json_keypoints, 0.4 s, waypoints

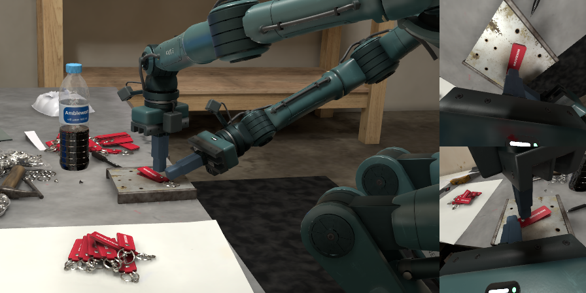R 547 79 43, 47 81 -34, 87 -50 1, 0. L 578 79 52, -1 0 -100, -25 -97 0, 0. Camera -125 1185 484, 44 -85 -28, -88 -47 5
{"right": {"points": [490.6, -18.3, 83.2, 538.7, 84.2, 42.5, 556.0, 74.2, 42.6]}, "left": {"points": [579.3, 79.4, 171.5, 575.3, 69.6, 51.6, 580.4, 88.9, 51.5]}}

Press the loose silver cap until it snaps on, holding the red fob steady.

{"right": {"points": [491.0, -17.7, 78.8, 539.0, 84.9, 38.0, 556.6, 74.7, 38.1]}, "left": {"points": [577.7, 78.5, 167.0, 573.5, 68.1, 47.1, 578.8, 88.4, 47.0]}}
